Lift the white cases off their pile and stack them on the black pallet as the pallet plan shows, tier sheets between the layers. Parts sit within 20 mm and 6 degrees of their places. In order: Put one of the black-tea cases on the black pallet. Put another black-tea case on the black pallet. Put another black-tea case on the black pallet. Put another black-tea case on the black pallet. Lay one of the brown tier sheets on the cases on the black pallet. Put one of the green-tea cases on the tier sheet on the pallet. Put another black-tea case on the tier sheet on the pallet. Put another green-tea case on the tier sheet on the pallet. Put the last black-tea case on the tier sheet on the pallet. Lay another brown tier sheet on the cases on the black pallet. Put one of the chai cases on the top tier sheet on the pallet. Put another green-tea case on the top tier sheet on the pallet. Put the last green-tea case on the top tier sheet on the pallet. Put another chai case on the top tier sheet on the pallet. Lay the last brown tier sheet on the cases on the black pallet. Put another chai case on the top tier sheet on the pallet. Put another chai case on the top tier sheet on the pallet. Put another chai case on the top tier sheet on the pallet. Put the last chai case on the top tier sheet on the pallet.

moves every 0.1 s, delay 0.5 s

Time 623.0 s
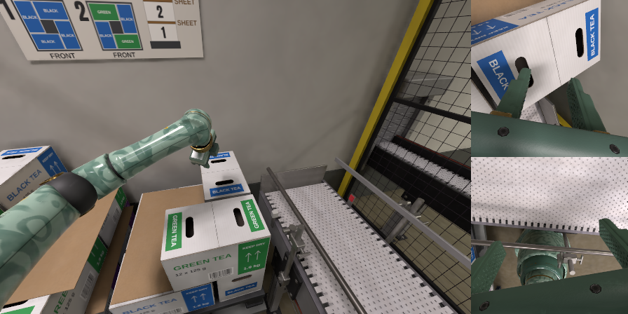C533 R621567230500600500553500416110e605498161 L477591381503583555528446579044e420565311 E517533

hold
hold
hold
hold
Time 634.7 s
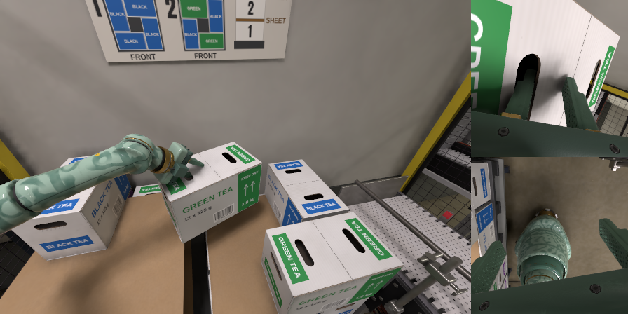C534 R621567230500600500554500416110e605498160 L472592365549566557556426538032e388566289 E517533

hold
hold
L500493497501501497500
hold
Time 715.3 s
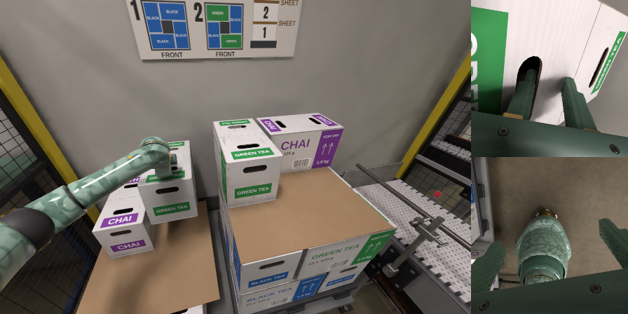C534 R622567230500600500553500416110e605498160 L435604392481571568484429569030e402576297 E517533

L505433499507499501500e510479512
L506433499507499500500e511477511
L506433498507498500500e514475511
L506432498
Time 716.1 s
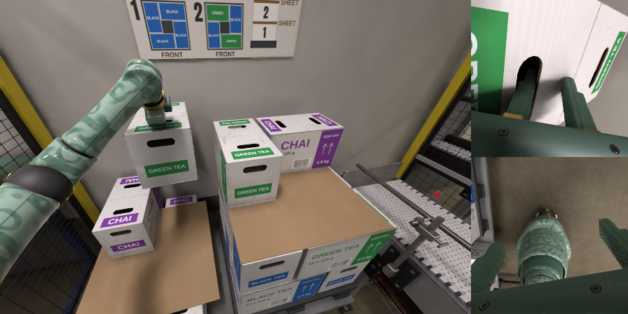C534 R622567230500600500553500416110e605498160 L439557392478571567480429568030e411559308 E517533

L505454496506499501500
L504467496505499501500
L502481496
L501489496
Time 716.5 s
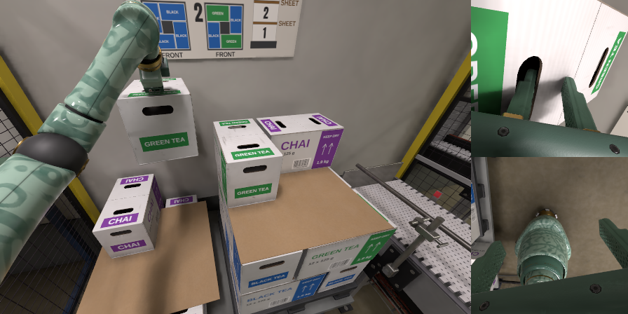C534 R622568230500600500554500416110e605498160 L442532393476570567478428566030e421545314 E517533

hold
L500492497
hold
B500500499
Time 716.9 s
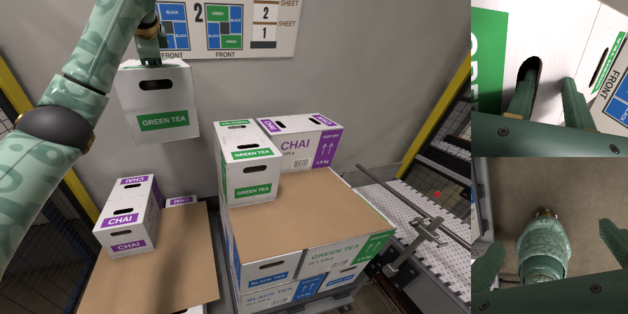C534 R622568230500600500554500416110e605498161 L443518392475569568477428565030e428534315 E517533

B499496492
B498489480
B497481465
B496473452
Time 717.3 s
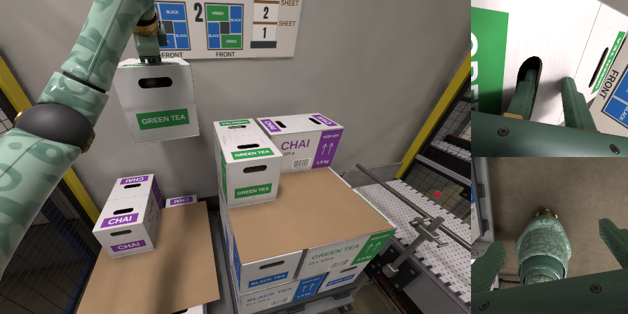C534 R622568230500600500554500416110e605498160 L443518392475569568477427565030e429533315 E517533

B494467441
B492464433
B492461428
B492460426
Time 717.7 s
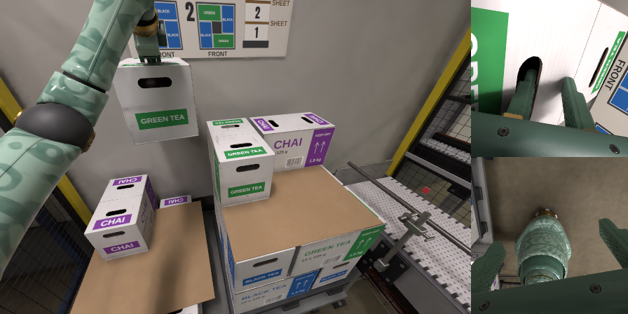C534 R622567230500600499553499415110e606498162 L443518392474569568477427565030e427533314 E517533

B492461428
L501493496 B492463433
B493467441
B495473451
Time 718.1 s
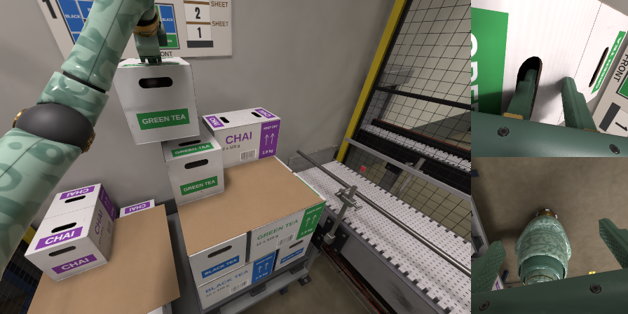C534 R622568230500600499554500416110e604498164 L444518392475569568476427565030e424533314 E517533

B497481464
B498489479
hold
hold
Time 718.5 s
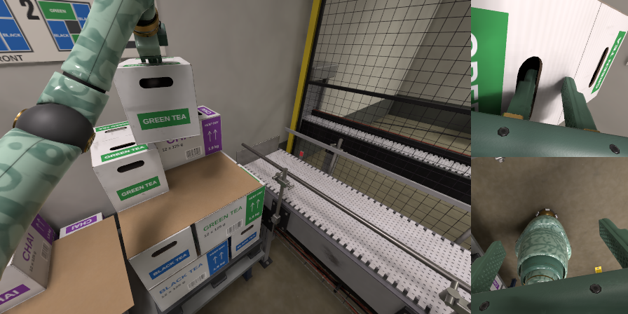C534 R621568230499600500554500416110e604498164 L444518393476569568476427565030e424533314 E517533

hold
L501493496505500502500
L503492496
L501492496505500501500
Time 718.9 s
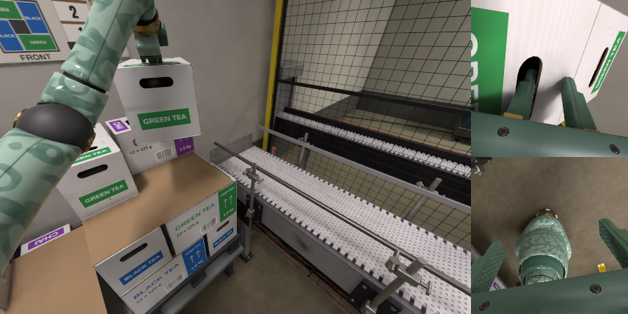C534 R621568230499600500554500416110e605498161 L444518392476569568476428565030e428533315 E517533

hold
L499492496505500502500
L500492497
hold
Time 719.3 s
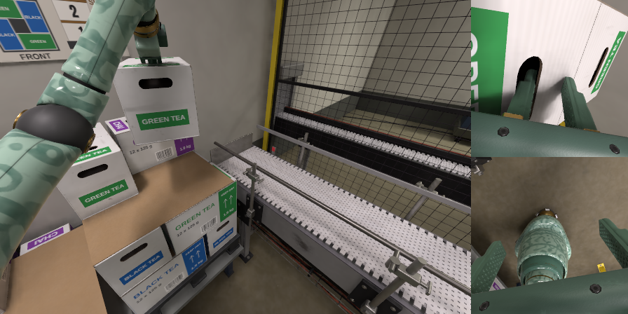C534 R622568230500600500554500416110e605498160 L444518392475568569477427564030e428533315 E517533

L502491495
L503483495
L505471495504499501500
L509459496505497501500
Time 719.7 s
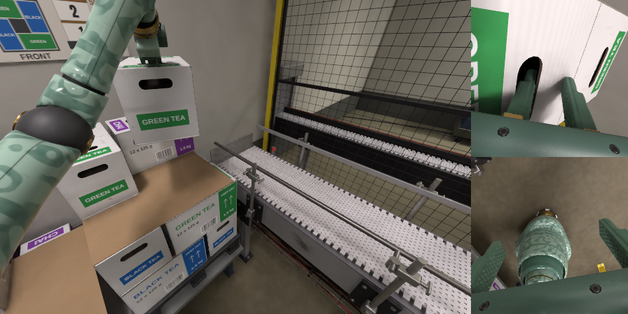C534 R622568230500600500554500416110e605498160 L443518392475567570478425563030e428534315 E517533

L514452495504495501500
L520453495504493501500
L524464494504492501500
L527482494504491501500
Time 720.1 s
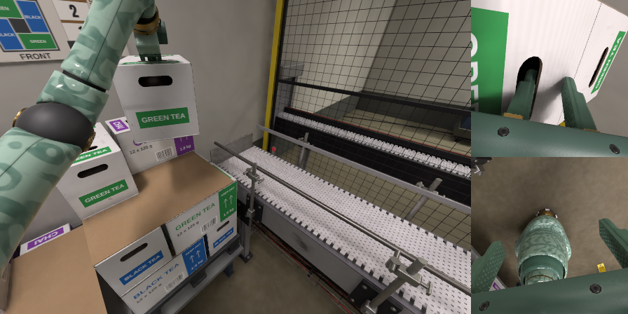C534 R622568230500600500554500416110e605498160 L444515392475567569477426563030e429533315 E517533

L528502494504490501500
L528522496504489502500
L526535498504491502500
L522542499504493502500
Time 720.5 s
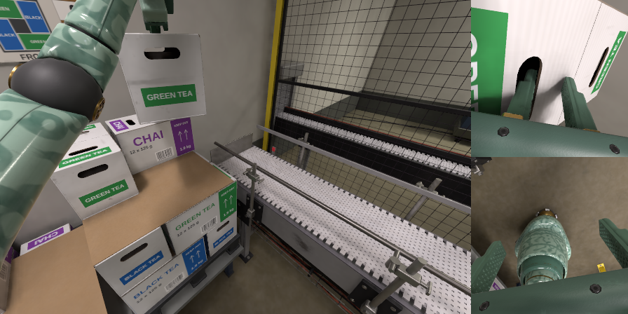C534 R622568230500600500553500416110e605498161 L450500392468567567471426561030e441517312 E517533

Re500501500 L516544499504495502500e500540512
L511546498504496502500
L508547498504497503500
L506548499503498503500
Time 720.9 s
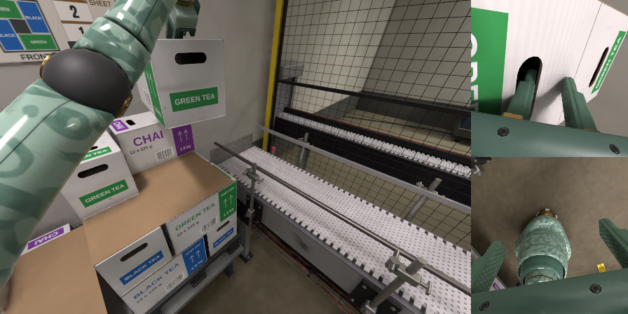C534 R622568230500600500554500416110e605498161 L461506391457567560461426555030e453514311 E517533

L504548500503498503500
L503548500502498502500
L503546501502498503506e492526500
L503543501
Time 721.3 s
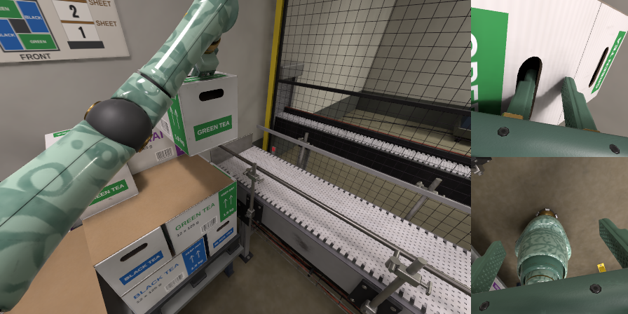C534 R622568230500600500553500416110e605499160 L468528391453567557456426551030e455531315 E517533

L502536500502499503500
L501524499
L501511498
L501500497
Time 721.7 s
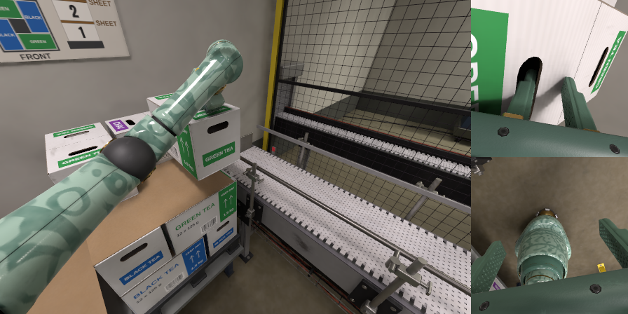C534 R622568230500600500554500416110e605499160 L470552392451567556454426549030e452549317 E517533

hold
hold
hold
L501493498503500503500
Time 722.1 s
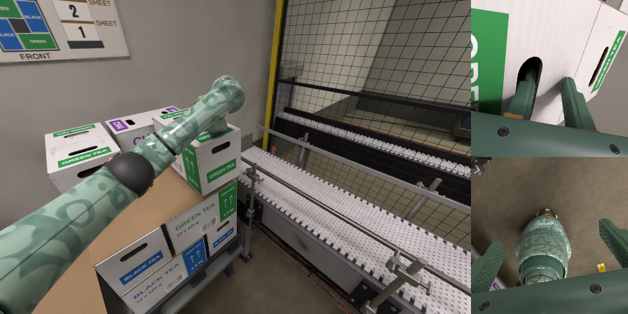C534 R622568230500600500554500416110e605499160 L470568394450567555454426549030e449557316 E517533

hold
L498495501
L494499505503500503500
L491504508
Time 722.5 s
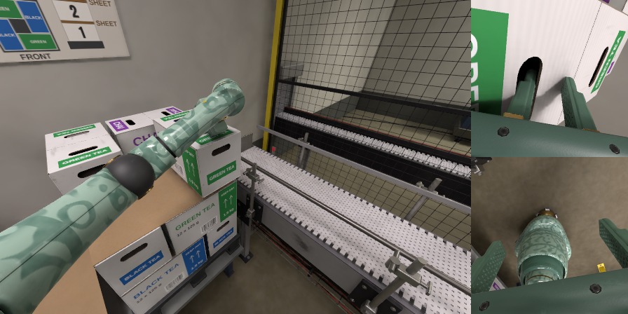C534 R622568230500600500554500416110e605499160 L470569394450567555454426549030e449558316 E517533

L491508508
L494508505
L498506500
L500504498
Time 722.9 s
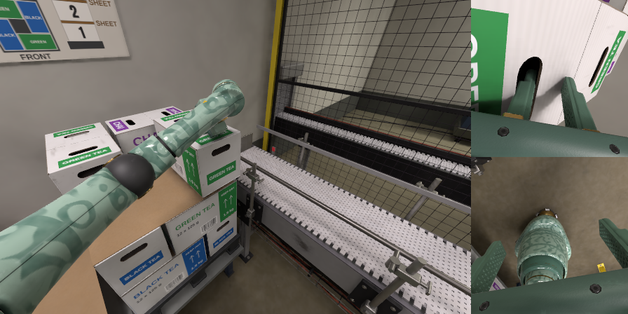C534 R622568230500600500554500416110e605499160 L470570395450567555455426549030e449558316 E517533

L500502497
L500498497
hold
L500497498
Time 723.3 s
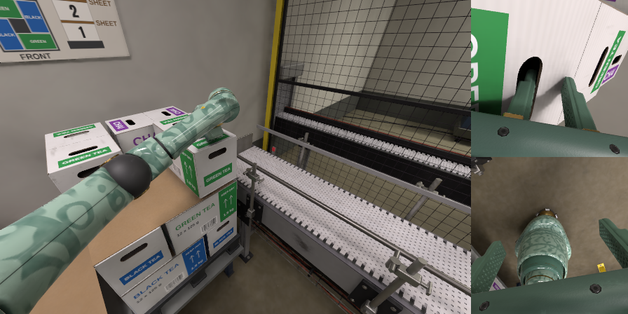C534 R622568230500600500554500416110e605499160 L466576399450567555455426550030e448558316 E517533

hold
L499501499500500501510
L499500498498500499506
L499500497497501498500
L500499496495501496500
L502499494493500494500
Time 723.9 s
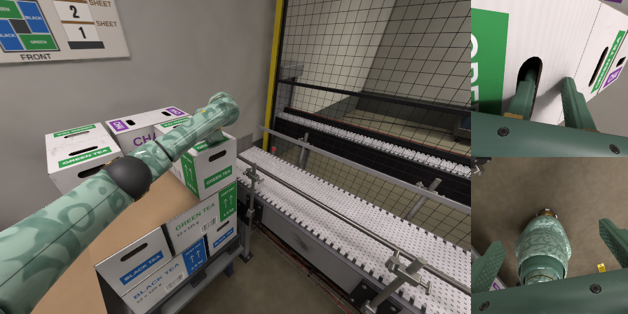C534 R622568230500600500554500416110e605499161 L466579399450567555455426549030e447560316 E517533

L505495491490500491500
L509489489488500490500
L512481487491500492500
L515472485495500495500
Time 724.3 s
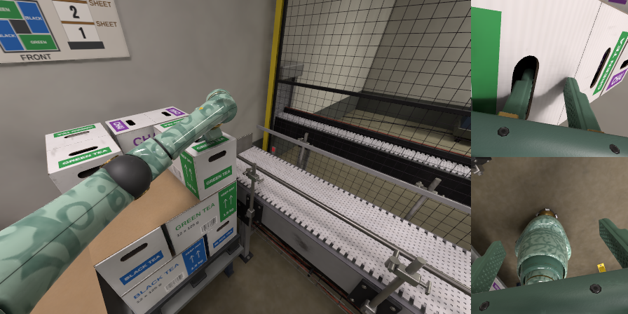C533 R622568230500600500554500416110e605499161 L466578399452570553453429552036e447559316 E517533

L508468486498503499500e503488501
L499468490499508502500
L487473495499513504500
L482477498499516504504
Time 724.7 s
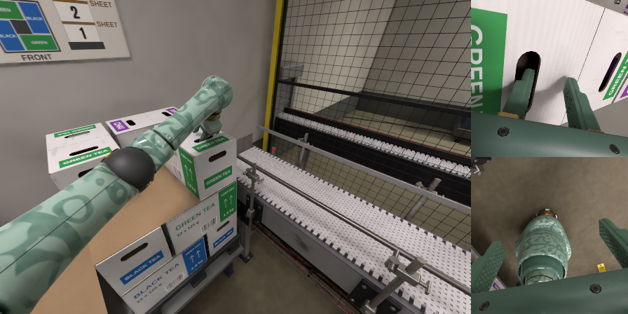C533 R622568230500600500554500416110e605499161 L468576396461582542445443561036e450555317 E517533

L479482500498517504500
L478485500498517504504
L478493501499517504500
L478502501499516504500
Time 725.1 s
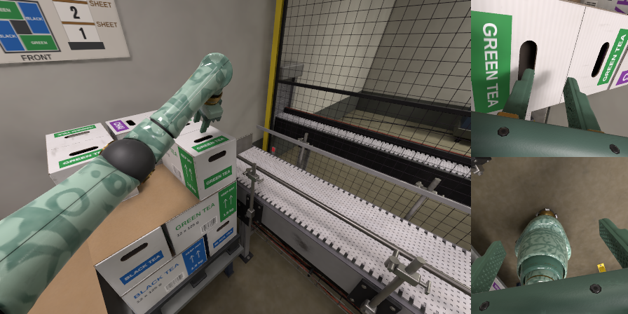C533 R622568230500600500554500416110e605499161 L471562391466585541449447568036e451550317 E517533

L482510501499513503500
L488513500499509502500
L494510500
L498504500500501501500
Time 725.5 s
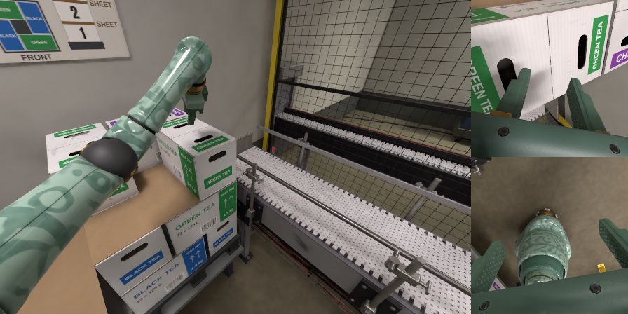C533 R622568230500600500553500416110e605499161 L462555391472584547471446579044e442550318 E517533

hold
L500499499
hold
B500502504
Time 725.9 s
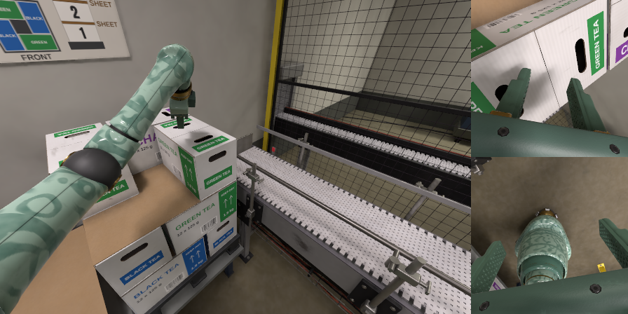C533 R622568230500600500554500416110e605499161 L456560391477583550487446583044e433555316 E517533

B500506514
B500511525
B500516537
B500521547
B500525556
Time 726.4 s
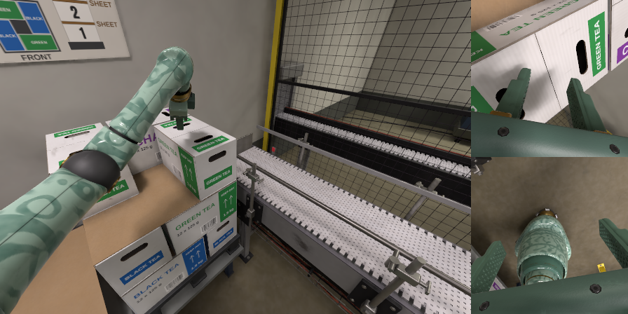C533 R622568230500600500554500416110e605499161 L455560391477583551488446583044e432556316 E517533

B500528564
B500531571
B499533576
B499534578
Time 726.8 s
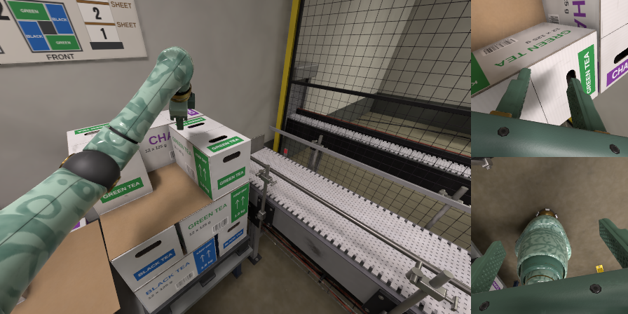C533 R621568230499600500554500416110e605499161 L455560391477583550488446583044e432556316 E517533

B499535579
B499535579
B499533577
B500531572
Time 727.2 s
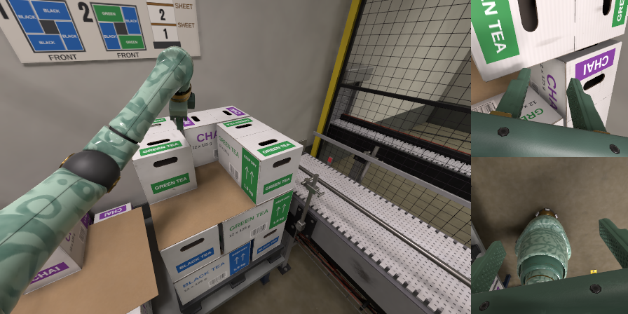C533 R621568230499600500554500416110e605499161 L455560391477583550488446583044e432556316 E517533

B500529566
B500526558
B500522549
B500517539
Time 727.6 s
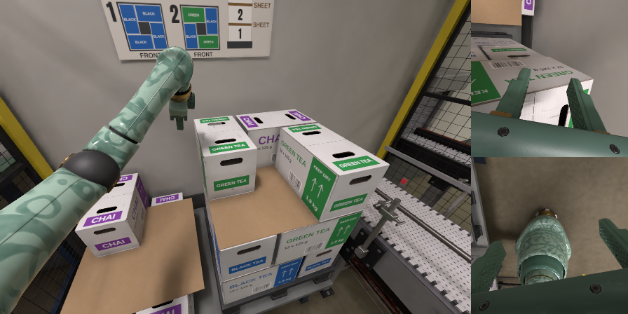C533 R622568230500600500554500416110e605499161 L455560391477583550488446583044e432556316 E517533

B500512528
B500507517
hold
hold
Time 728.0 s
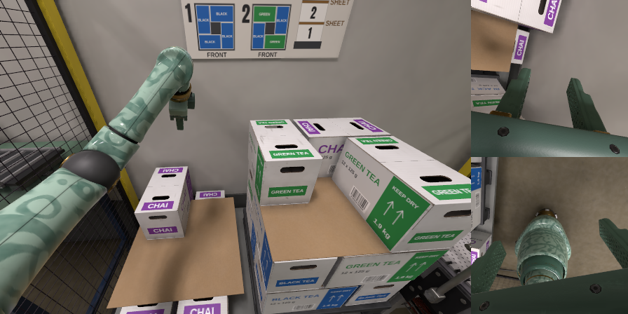C533 R622568230500600500554500416110e605499163 L455560391477583550488446583044e428556315 E517533

hold
hold
hold
R500501500 L500501500
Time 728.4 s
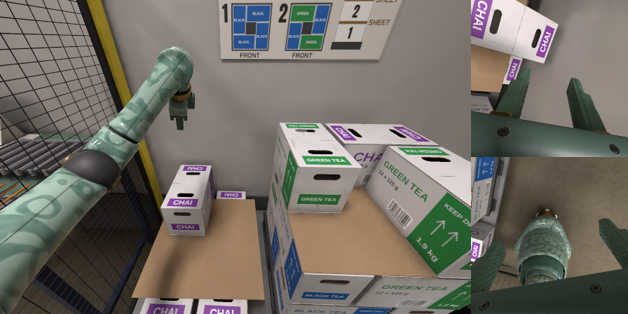C533 R622568230500600500553500416110e606499161 L456560391477583550488446583044e432556316 E517533

R500505500e499504502 L500506500e500506502
R500512500e498510503 L500513500e499514504
R500518501499500500500e497516503 L500520501499500500500e498521506
R500523501e497520504 L500525502e496525507
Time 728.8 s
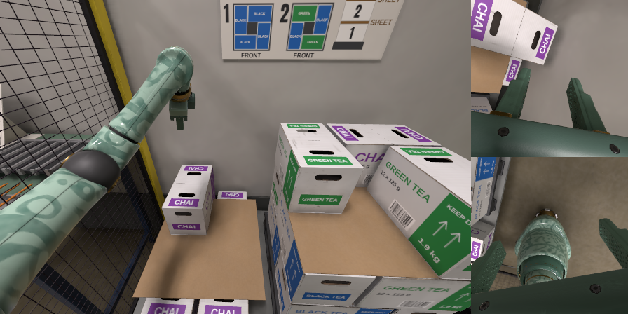C533 R622568230500600500554500416110e605499161 L455560391477583550488446583044e432556316 E517533

R500526500e496521504 L500527501e494526507
R500523500e495520503 L500524500e493523506
R500520500e495519503 L500520500e493520506
R500519500e495519502 L500519500e492518506
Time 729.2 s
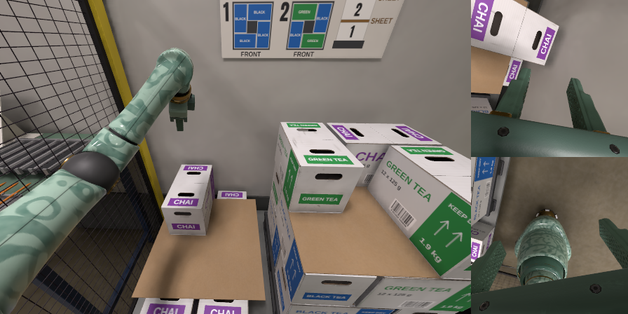C533 R621568229500600500554500416110e605498161 L455561390477583550488446583044e431557316 E517533

R500519499e494519502 L500519500e491517506
R500519499e494519503 L499519499e490515506
R499518499e493519503 L499518499e490514506
R499518500e493519503 L500518500e489512506
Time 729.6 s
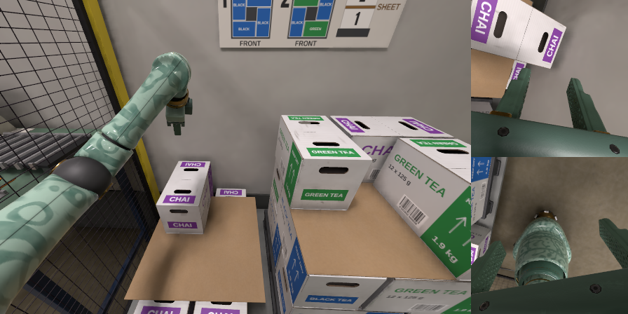C533 R620569225500600499554499416110e602498157 L454563386477584550488447584044e428558314 E517533

R500520500e494520503 L500519500e488511506
R500519499e494522502 L500518499e488510506
R500519499e496526499 L500518499e488509505
R500518498e498531497 L499517499e488508504
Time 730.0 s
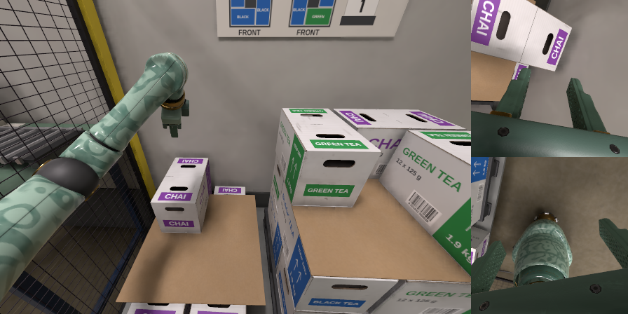C533 R619569221500600499554499416110e598498154 L453563382477584550488447584044e422558312 E517533

R500517499e498532497 L499515498e487506504
R499513498e494530498 L500511498e489503504
R499507498501500500500e494520497 L500504498501500500500e491497502
Re498508498 L499499498e495495499
